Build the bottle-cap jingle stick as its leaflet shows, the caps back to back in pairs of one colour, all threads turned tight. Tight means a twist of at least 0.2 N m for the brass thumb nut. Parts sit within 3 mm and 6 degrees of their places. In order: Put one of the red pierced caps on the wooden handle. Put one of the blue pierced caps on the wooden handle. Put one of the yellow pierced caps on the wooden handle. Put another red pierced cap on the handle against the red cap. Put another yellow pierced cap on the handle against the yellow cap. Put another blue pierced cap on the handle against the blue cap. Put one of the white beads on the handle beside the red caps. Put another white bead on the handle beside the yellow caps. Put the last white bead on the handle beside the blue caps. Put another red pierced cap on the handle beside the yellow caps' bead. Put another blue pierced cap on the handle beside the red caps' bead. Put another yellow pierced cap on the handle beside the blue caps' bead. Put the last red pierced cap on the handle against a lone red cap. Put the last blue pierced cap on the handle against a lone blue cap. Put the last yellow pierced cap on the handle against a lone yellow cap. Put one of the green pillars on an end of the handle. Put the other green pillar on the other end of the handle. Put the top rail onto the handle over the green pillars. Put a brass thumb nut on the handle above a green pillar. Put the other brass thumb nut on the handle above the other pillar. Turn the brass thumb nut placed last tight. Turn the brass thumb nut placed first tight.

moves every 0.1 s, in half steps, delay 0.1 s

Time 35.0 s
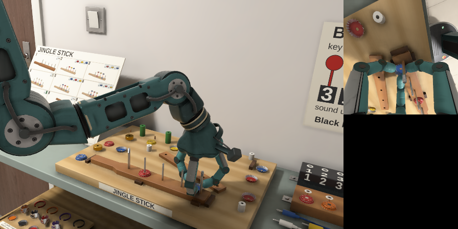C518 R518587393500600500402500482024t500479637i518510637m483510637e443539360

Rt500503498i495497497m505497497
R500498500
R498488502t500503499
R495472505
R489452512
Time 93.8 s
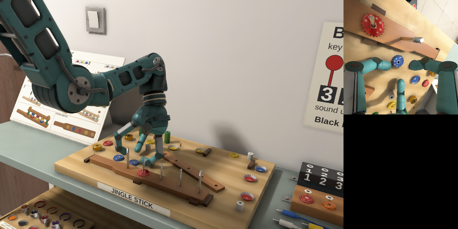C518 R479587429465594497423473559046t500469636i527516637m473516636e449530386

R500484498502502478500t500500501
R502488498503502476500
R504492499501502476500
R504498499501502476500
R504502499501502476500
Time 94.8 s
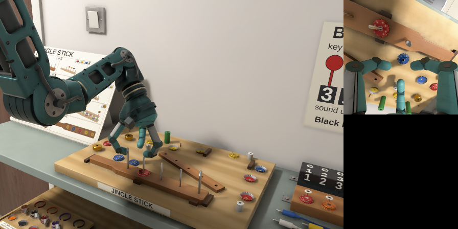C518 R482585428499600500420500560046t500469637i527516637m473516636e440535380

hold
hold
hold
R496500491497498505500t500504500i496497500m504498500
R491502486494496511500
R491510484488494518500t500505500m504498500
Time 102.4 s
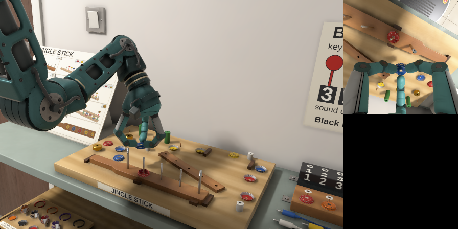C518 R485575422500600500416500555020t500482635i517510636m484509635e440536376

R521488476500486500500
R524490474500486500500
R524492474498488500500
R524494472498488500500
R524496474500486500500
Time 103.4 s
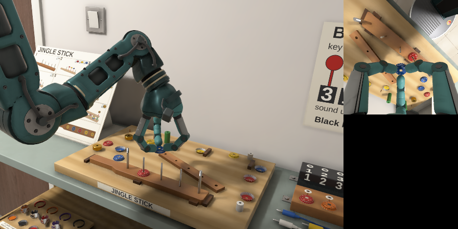C518 R498572408500600500405500532020t500482635i517510636m484509635e441538367

R524498472500488500500
R524496472500486500500
R524496474500486500500
R524496474500486500500
R523496476500488498500
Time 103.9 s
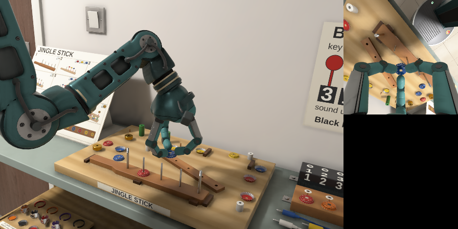C518 R504571401500600500402500520020t500482635i517510636m484509635e441538364

R520496480500490498500
R516498483500492500500
R511500488500494500500
R506500493500496500500
R503500496
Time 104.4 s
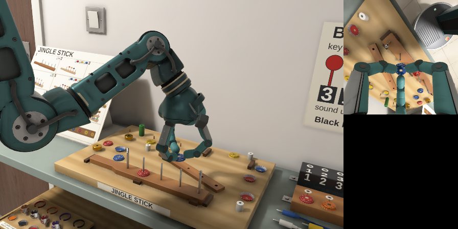C518 R508571397500600500401500513020t500482635i517510636m484509635e442538363

hold
hold
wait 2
R504512491
R509524484
R507524485
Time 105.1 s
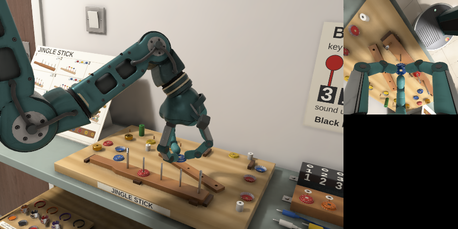C518 R509572396500600500401500513020t500482635i517510636m484509635e441539362

R503516495
R500512500
R500510500
R500514500
R500518500
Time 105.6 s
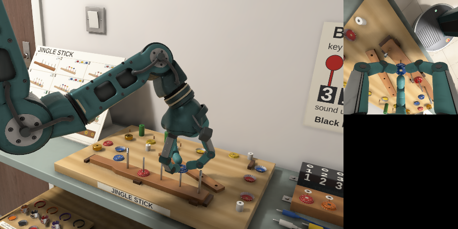C518 R510576394500600500401500513020t500482635i517510636m484509635e440539361

R500526500
R500532500
R500534500
R500530500
R500522500
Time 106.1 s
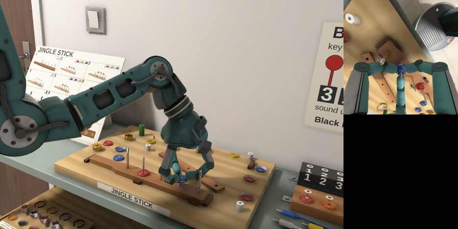C518 R510584394500600500401500513020t500482635i517510636m484509635e439539360

R500514500
R500506500
hold
hold
hold
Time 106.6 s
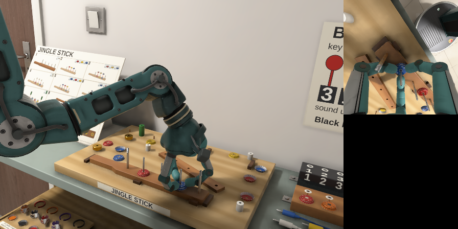C518 R509587394500600500401500513020t500482635i517510636m484509635e438539360

R500498500t500504498i492496495m506496497
Rt500501500i499500500m501500500
R500496500t500499500i501500500m499500500
R500492500t500498500i502501500m498501500
R500480500t500497500i503502500m497502500
R499466504t500492500i506503500m494504500
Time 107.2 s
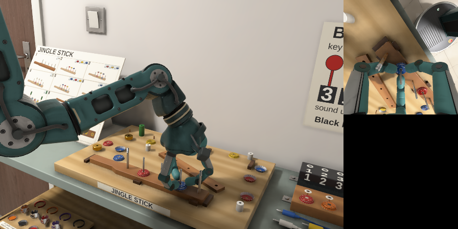C518 R509585394500600500401500513022t500481635i518510636m483510636e438539360

R493452525500502500500
R484448548500506500500t500495501
R475466573500510500500t500498501m498501501
R470492590500510502500
R468508596498510502500
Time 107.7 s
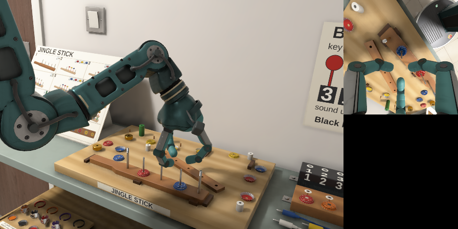C518 R506575406500600500402500518036t500474636i523513636m478513636e443538367

R468512598500510500500
R468514598500512500500
R468516596500512500500
R467514595500510500500
R467514595502510500500
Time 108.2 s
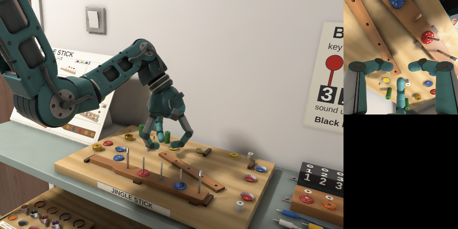C518 R497579431500600499404500528036t500473636i523513636m477513637e446532384

R469514594502510500500
R469516592502510500500
R474514580502508500500
R479514565500508500500
R485514542
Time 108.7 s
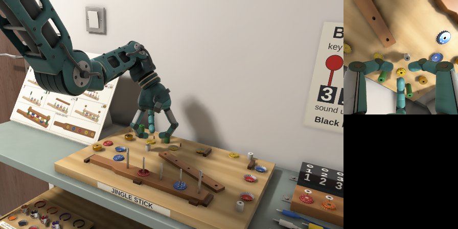C518 R489583455500600500407500536036t500473636i523513636m477513637e448522402

R492514521
R497510505
R500504502502502500500
hold
hold
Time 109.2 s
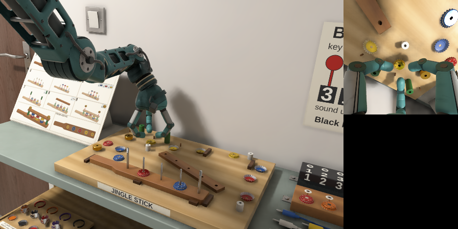C518 R488585459500600500408500538036t500473636i523513636m477513637e448519405

R502510500500494500500
R504520501500488500500
R504524499
R502522500500496500500
R502518500
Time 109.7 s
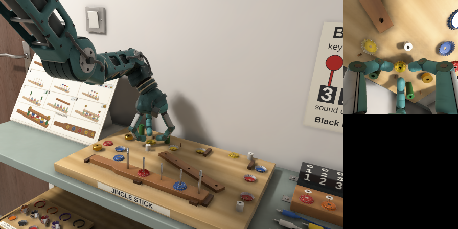C518 R488589459500600500406500533036t500473636i523513636m477513637e448519405

R500512500
hold
hold
R500500500m499500500
hold
Rt500504500i498499500m502499500
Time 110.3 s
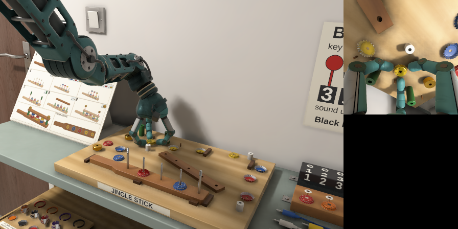C518 R489591459500600500406500533036t500473636i523513636m477513636e448519405

Rt500505500i496498500m504498500
Rt500505500
Rt500504500i496498500m504497500
Rt500503500i496498500m504498500
Rt500503500i496498500m504498500
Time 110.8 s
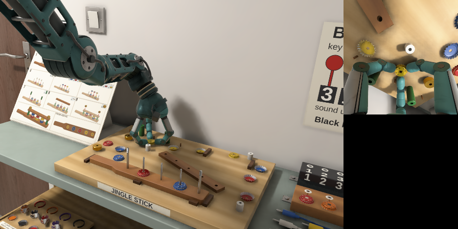C518 R489591459500600500406500533025t500480637i519511636m482511637e448519405

Rt500499500i499500500m501500500
Rt500502497i494497496m506497496
Rt500506495i489494492m511494492
Rt500509494i486492490m514492490
Ri487493491
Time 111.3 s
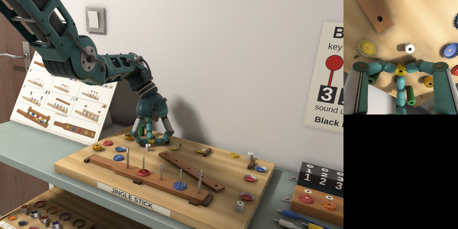C518 R489591459500600500406500533022t500480635i517510635m484509635e448519405

Ri488493493m512493493
R500504500
R500502500m510494493
hold
R500500500
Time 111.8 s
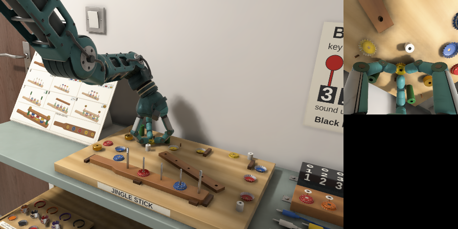C518 R489590459500600500406500533021t500481635i516509635m485509635e448519405

hold
R500498500
R500496500m510494493
R500490498i489493492
R501482494i489493492
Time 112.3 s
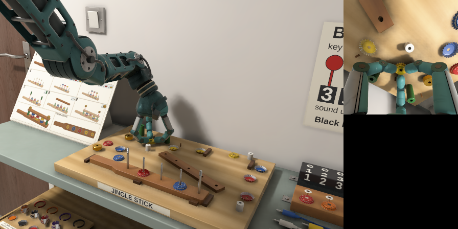C518 R489589459500600500406500533020t500481635i516509635m485509635e448519405

R504478482500498500500
R504476470500496500500
R504478458500494500500
R508480451500492500500
R508484449500492500500
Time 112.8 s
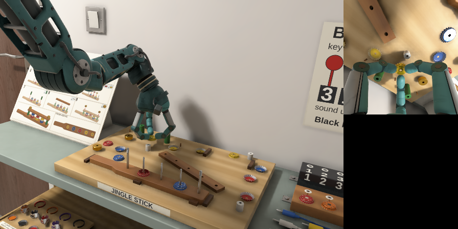C518 R490583451500600500404500529020t500481635i516509635m485509635e446526395

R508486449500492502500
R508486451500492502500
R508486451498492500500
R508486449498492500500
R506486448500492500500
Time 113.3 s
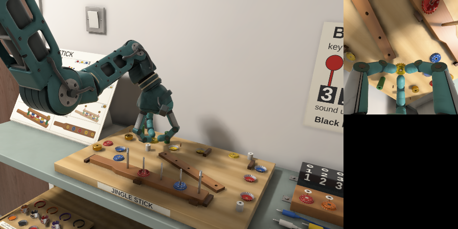C518 R492580438500600500402500522020t500481635i516509635m485509635e444533384

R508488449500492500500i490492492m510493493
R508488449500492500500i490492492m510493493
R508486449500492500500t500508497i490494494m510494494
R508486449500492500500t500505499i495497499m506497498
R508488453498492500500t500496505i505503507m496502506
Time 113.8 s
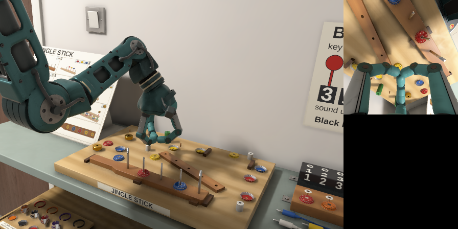C518 R494576424500600501401500514001t500490631i507504630m493504631e441536373

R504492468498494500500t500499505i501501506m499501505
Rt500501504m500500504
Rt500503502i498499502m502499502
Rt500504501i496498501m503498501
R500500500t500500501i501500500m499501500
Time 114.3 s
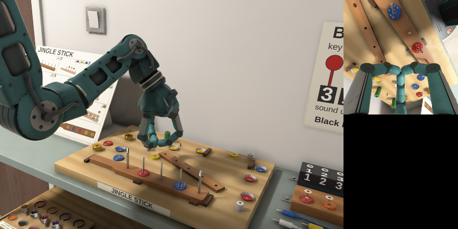C518 R494575420500600500401500512001t500490636i508505637m493504637e440537371

R499502506500506500500t500492500i507504500m493504500
R499506514500512500500t500486499i512507499m488507499
R498512522500520500500t500484501i514508500m486508500
R498516528500528500500t500489501m489506500
R496516530500532500500t500495500
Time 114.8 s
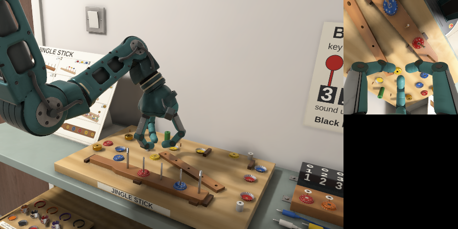C518 R494577424500600500403500525032t500475637i521512636m480512636e442536375

R498514530500534500500
R496516528500534500500
R497516526500532500500
R497518526500532500500
R498518528500532500500
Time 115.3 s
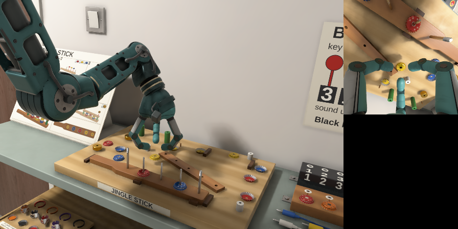C518 R493582431500600500415500553036t500473637i523513637m477513636e446532384

R498518520500526500500
R498516512500518500500
R499512504
R500506502
hold
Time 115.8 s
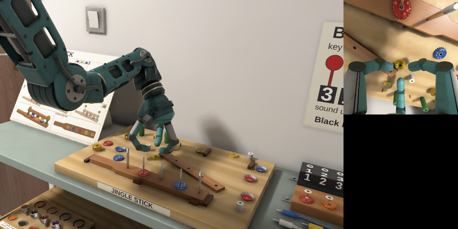C518 R493585434500600500424500565036t500474637i523513637m477513636e447530388

R500500500500500500500
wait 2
R498510500500494500500
R498518500500490500500
R496524499500492500500
R498522500
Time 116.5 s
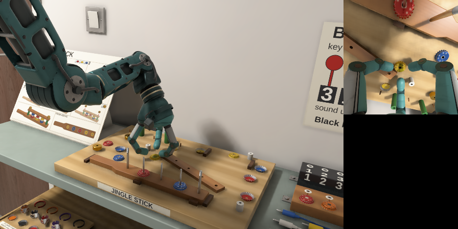C518 R493588434500600500421500561036t500474637i523513637m477513636e447530388

R500518500
R500512500
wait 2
R500500500
hold
Rt500504500i497499500m502499500
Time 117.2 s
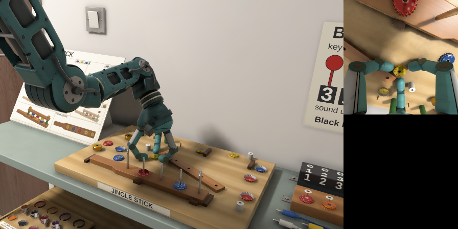C518 R493591434500600500421500561036t500474637i523513637m477513636e447530387

Rt500506500i496497500m504498500
hold
Rt500504500i495497500m504498500
Rt500503500i495497500m504498500
Rt500503500m504498500
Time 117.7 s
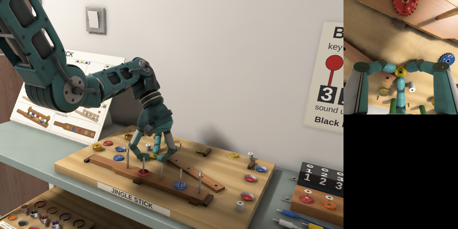C518 R493591434500600500421500561025t500480637i518510637m481511636e447530387

Rt500500499i498499498m502499499
Rt500504496i492496494m507496495
Rt500508494i487493490m512493491
Rt500509494i486492490m514492490
hold
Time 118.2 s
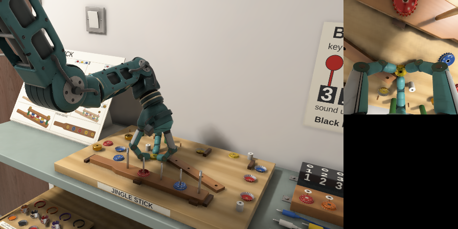C518 R493591434500600500421500561023t500481636i517510636m482511636e447530387

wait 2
Rt500505497i491495494m510494494
R500504500t500506496i490494493m511493493
R500502500t500507496i489494492m512493492
hold
R500500500
R500498500
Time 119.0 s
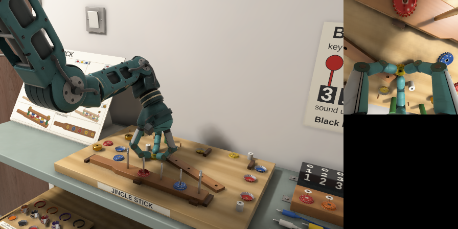C518 R493590434500600500421500561020t500482635i515509635m483510635e447530387

Rt500505497i491495494m510494494
R500496500t500503498i493496496m508495495
R500494500m508495495
R500494500m508495495
R500494500m508495495
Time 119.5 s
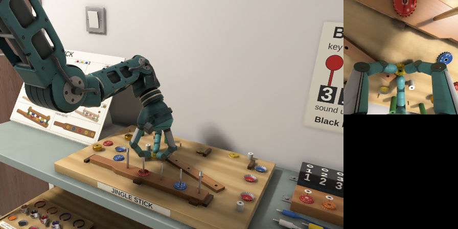C518 R493589434500600500421500561020t500482635i515509635m483510635e447530387

R500494500m508495495
R500496500m508495495
hold
hold
Rm508494494
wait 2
Rm508494494
Rm508494494
Rm508494494
Rm508494494
Rm508494494
Rm508494494
Rm508494494
R500496498m508494494
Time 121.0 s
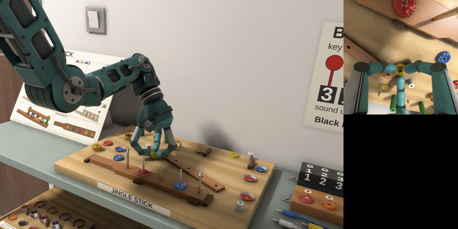C518 R493589434500600500421500561020t500482635i515509635m483510635e447530387

R501494496m508494494
R502490490m508494494
R501486484m508494494
R503482476m508494494
R506480471m508494494
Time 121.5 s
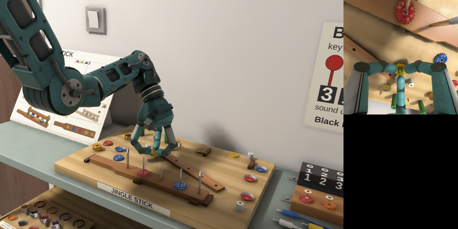C518 R493585431500600500421500561020t500482635i515509635m483510635e446532385

R504482468m508494494
R504482468m508494494
R504482468m508494494
R504484468m508494494
R504484468m508494494
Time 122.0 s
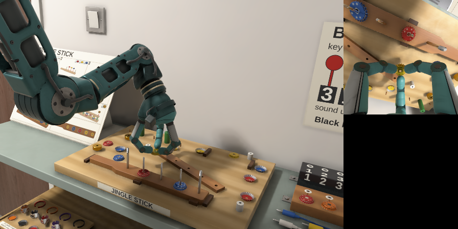C518 R494581423500600500421500561020t500482635i515509635m483510635e445534379

R505484466m508493494
R504486470500498500500m508493494
R502490478500492500500m508493494
R503492484500486500500m508493494
R502494488500484500500m508493494
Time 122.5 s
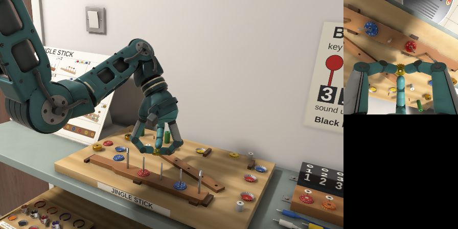C518 R495577416500600500417500556020t500482635i515509635m483510635e443536374

R502494488500484500500t500503499m508493494
R502492488500484500500m508493494
R500494488500484500500m508493493
R500494488500484500500t500506497i492495496m507496497
R502494488500484500500t500507497i493496497m505497499
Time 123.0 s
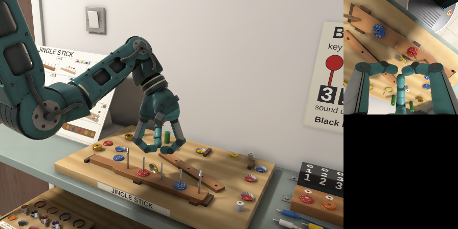C518 R496576413500600500410500543006t500485634i508505631m491505629e441537370

R502496490500488500500t500501503i501501505m497502507
Rt500501504i501501505m498501506
R500498498500498500500t500501503i500500504m499500505
Rt500504501i498499502m502499502
R500500500t500505501i497498501m504498501
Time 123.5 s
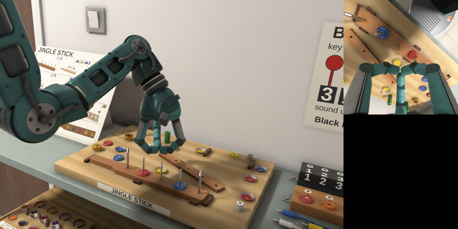C518 R496575411500600500408500538003t500490636i507504636m491505636e441538369

R500500500t500500501i501501500m499500500
R509494506t500492500i508505500m494504500
R522486513500498500500t500486500i513507499m489507499
R542476525500492500500t500483501i515508500m486508500
R560464537500484500500
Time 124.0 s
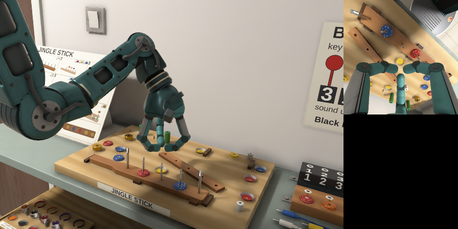C518 R500572414500600500407500536024t500479637i517510636m483510636e444536372

R574456546500478500500t500494500
R582452547500476500500t500499499
R582450549500476500500
R582450549500476498500t500500499
R582450549500476498500
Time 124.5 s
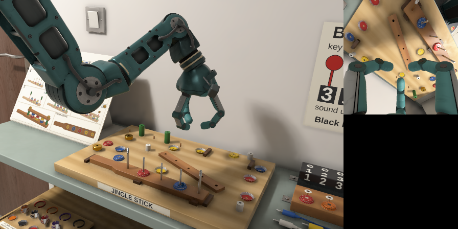C518 R521560426499600499401499515037t500473637i523513637m477513637e461526386

R580452547502476498500
R580452547502478498500
R580452547500478498500
R575454544500478498500
R562462537502482500500
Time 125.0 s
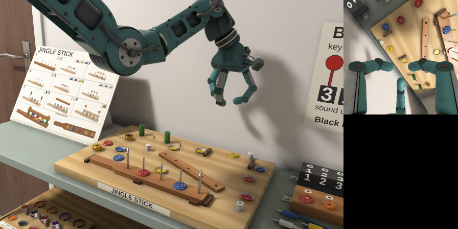C518 R543547439500600499400500494037t500473636i523513637m477514637e478509396

R545472528502486500500
R531480518500490498500
R514490509
R505496503
hold
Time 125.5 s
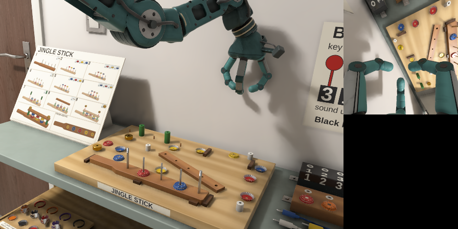C518 R550543443500600500401500487037t500473636i523513637m477514637e483500399

R500500500
hold
R500504500
R498514500e500514500
R498526500e500530500
R500538500e500542500
R502548502e500546500
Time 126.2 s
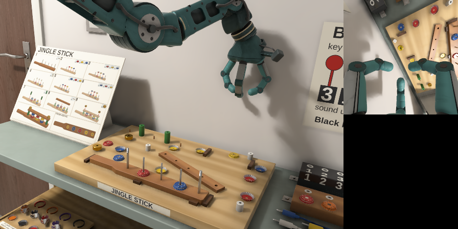C518 R550547443500600500401500487037t500473636i523513637m477514637e483505399

R500556500e498548498
R500552500e498546498
R500546500e500544498
R500542500e500544500
R500544500e500544500
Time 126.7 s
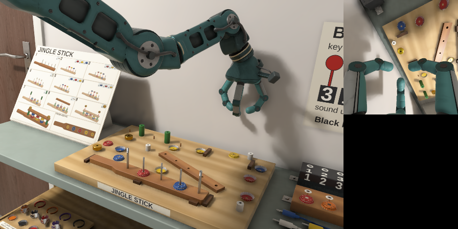C518 R550560443500600500401500487037t500473636i523513637m477514637e483517399

R500544500e500544500
R500542500e500544500
R498544500e500544500
R500540500e500542500
R500542500e500544500
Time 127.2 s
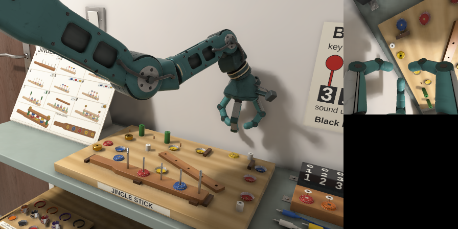C518 R550572443500600500401500487037t500473636i523513637m477514637e483529399

R500544500e500546500
R500546500e500546500
R500542500e500544500
R500532500e502540500
R500520500e502530500
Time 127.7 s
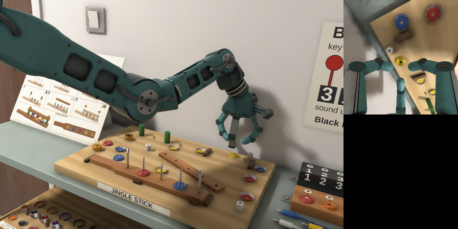C518 R550583443500600500401500487037t500473636i523513637m477514637e483540399

R500508500
hold
hold
hold
hold
